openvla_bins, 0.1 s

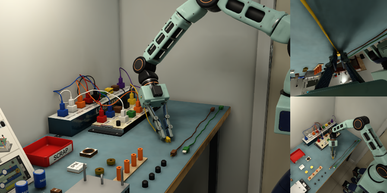R 70 127 1251, 26 85 -45, 94 -11 33, 13. Base. Camera 479, -1 -96 -27

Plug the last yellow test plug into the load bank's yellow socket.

127 119 127 130 125 131 0 128 128 128
